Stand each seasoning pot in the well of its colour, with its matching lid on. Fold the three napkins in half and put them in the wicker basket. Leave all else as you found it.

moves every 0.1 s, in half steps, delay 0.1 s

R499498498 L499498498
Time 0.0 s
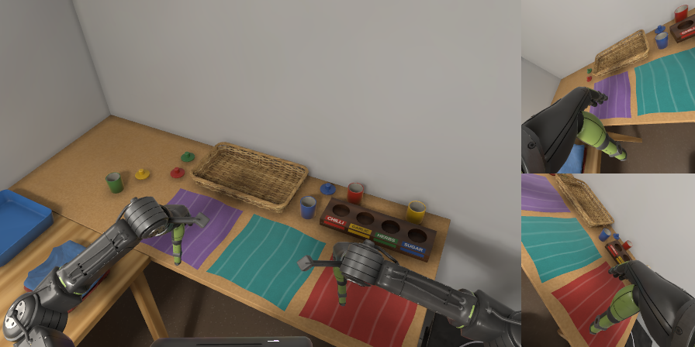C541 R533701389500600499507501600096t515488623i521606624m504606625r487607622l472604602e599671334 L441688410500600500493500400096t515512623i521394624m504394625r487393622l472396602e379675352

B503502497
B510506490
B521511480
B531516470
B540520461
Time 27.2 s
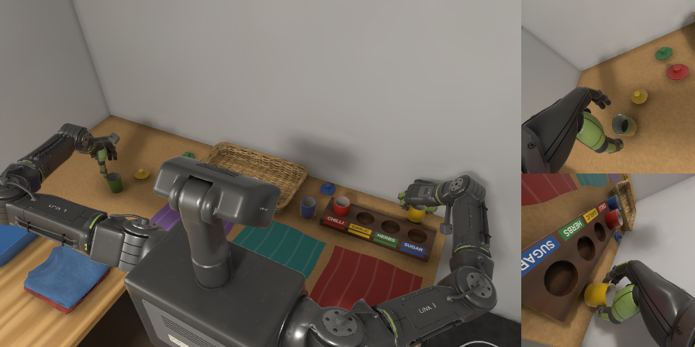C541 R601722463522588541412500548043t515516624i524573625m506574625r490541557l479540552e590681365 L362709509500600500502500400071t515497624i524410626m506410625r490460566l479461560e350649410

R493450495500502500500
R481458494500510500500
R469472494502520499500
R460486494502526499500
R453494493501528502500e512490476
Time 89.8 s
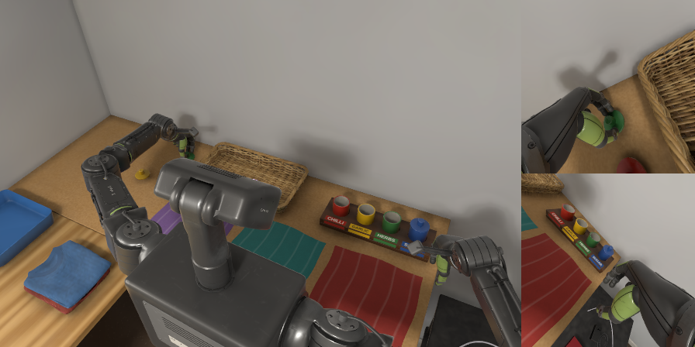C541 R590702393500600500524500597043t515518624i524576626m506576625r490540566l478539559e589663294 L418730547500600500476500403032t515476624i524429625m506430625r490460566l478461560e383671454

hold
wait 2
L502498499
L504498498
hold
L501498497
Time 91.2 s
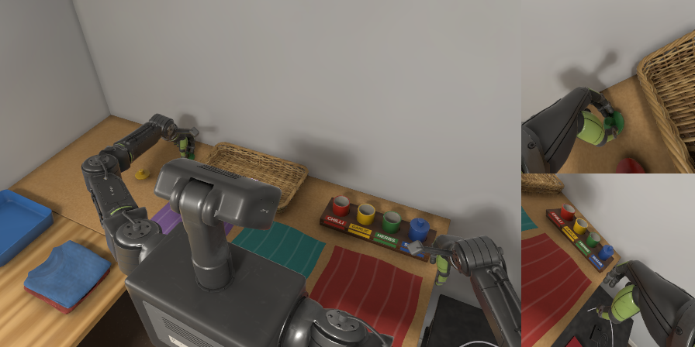C541 R590702393500600500524500597043t515518624i524576626m506576625r490540566l478539559e589663294 L419730547500600500476500403024t515473624i524433625m506433625r490460566l478461560e383671454

Li500504500m500505500
Lt499497501i500504501m500505500
Lm500505500
Lt500501500i500505500m500506500
Li500507500m500506500
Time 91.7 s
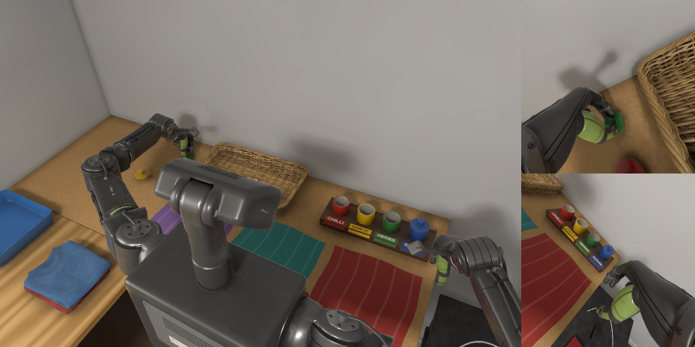C541 R590702393500600500524500597043t515518624i524576626m506576625r490540566l478539559e589663294 L419730547500600500476500403017t515470625i524438626m507438626r490460566l478461560e383671454

Li500507499m500506499
Li500506500m500501500
Lt500497499i500502499m500501499
Lt500489497i499503498m499504498r500500499l500500499
Lt501482495i498506497m499508497r500500497l501500497
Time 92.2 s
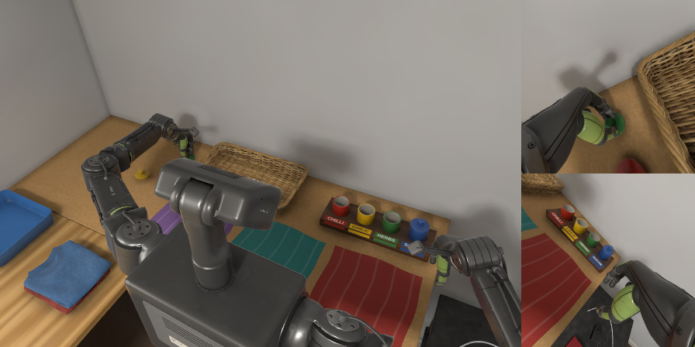C541 R590702393500600500524500597043t515518624i524576626m506576625r490540566l478539559e589663294 L419730547500600500476500403013t515472624i524446626m507443625r490460566l478461560e383671454

Lt501479494i498508497m499510496
Lr500500497
Lm499510495r500500497l501500497
hold
Lr500500497
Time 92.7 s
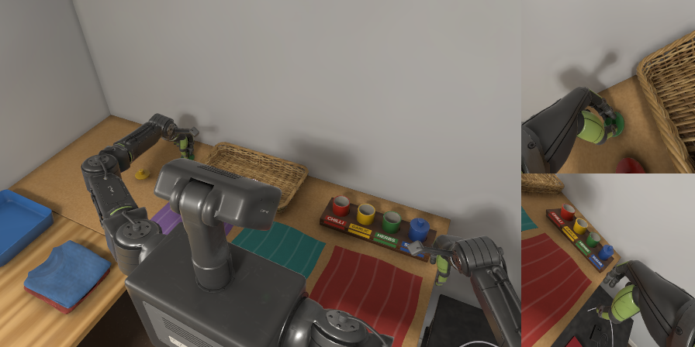C541 R590702393500600500524500597043t515518624i524576626m506576625r490540566l478539559e589663294 L419730547500600500476500403008t515469624i524448625m506443625r490460562l479461556e383671454

Lm500510496r500500497l500500498
hold
hold
L499492498r499499498l500499498
L499478498
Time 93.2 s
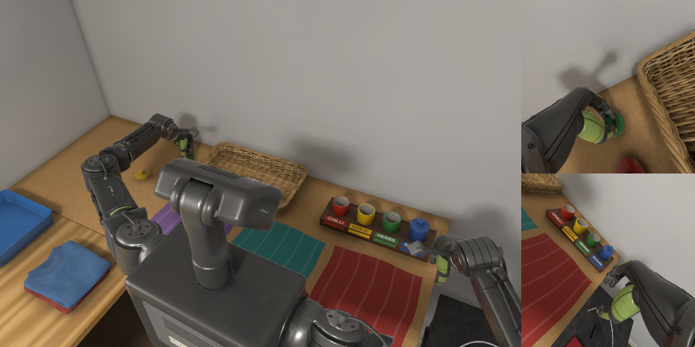C541 R590702393500600500524500597043t515518624i524576626m506576625r490540566l478539559e589663294 L419730547500600500476500403008t515469624i524448625m506444625r491460559l479461553e383671454

L497452499t500485495i498506498m500509496
L497430495t500488496i499504498m500508496r500499499l500499499
L507418487502502499500
L521418480499504498500t500485496i499505498m499509496r500498499l500499499
L546442467500508500500t500483495i498506498m499510496
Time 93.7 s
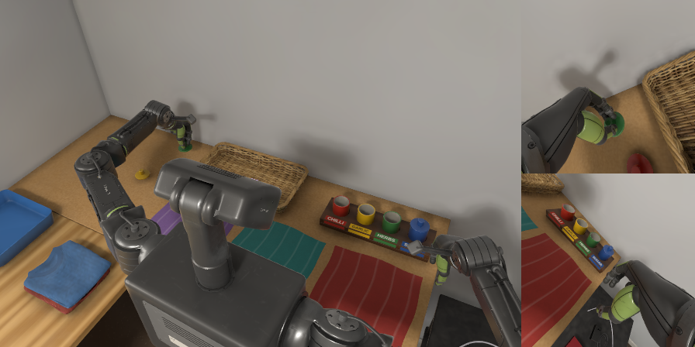C541 R590702393500600500524500597043t515518624i524576626m506576625r490540566l478539559e589663294 L419714546500600500475501403009t515469624i524447624m507443625r490459557l478459551e380667453

L569470454500512500500t501481494m499511495e490488494
L581484448500514500500i498507497e496492497
L583488447500512500500e503494501
L582492445500512500500e506498503
L583490447499514498500e511498508
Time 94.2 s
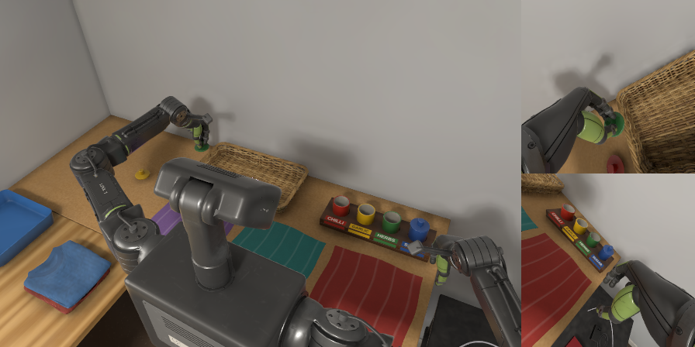C541 R590702393500600500524500597043t515518624i524576626m506576625r490540566l478539559e589662294 L438708533500600501465501406008t515469624i523447625m506443626r490458556l478459551e379664452

L581490448497514499500e517496511
L581490448500512500500t500485495i499505498m500510495e521496514
L580490446500512500500t500488496i499504498m500508496e524496515
L580490446500514500500e526496515
L581490448499514498500e535494520
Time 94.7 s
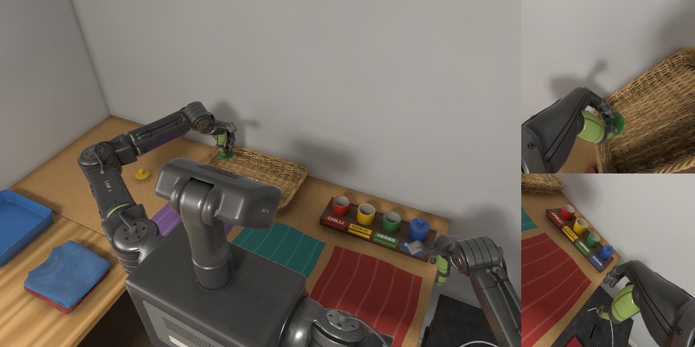C541 R590702393500600500524500597043t515518624i524576626m506576625r490540566l478539559e589663294 L458706520500600500455500411009t515469624i523447625m507443626r490458556l478459551e384663455

L581490448499512498500i499504499e534494518
L581490448500512500500
L580490446500512500500
L580490446500514500500
L579490449500514500500
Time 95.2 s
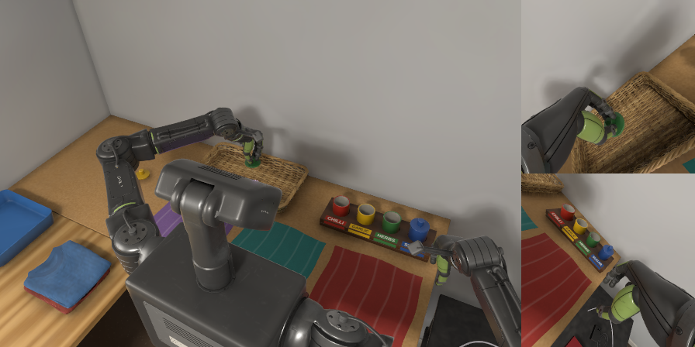C541 R590702393500600500524500597043t515518624i524576626m506576625r490540566l478539559e589663294 L483704504500600500444500417009t515469624i523447625m507443626r490458556l478459551e394662460

L579492449500512500500
L581492448499512498500e563490516
L582494450499514498500e567488514
L581496452500514500500
L581500452500512500500
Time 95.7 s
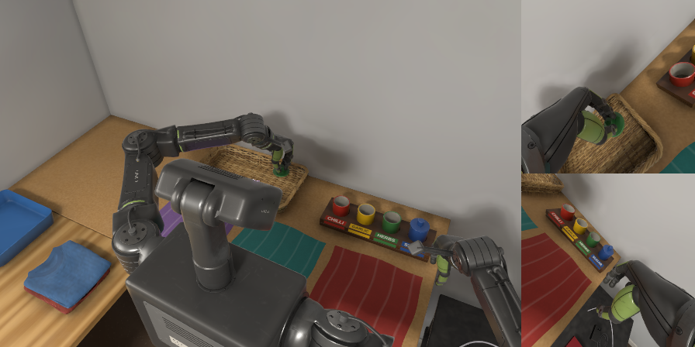C541 R590701393499600500524500597043t515518624i524576626m506576625r490540566l478539559e589663294 L506702490500600500434500425009t515469624i523447625m507443626r490458556l478459551e410660465

L582502454500512500500
L582498454501514497500
L581498452501514497500e573492497
L581498452500512500500
L582498454500512500500t499486496m499509496
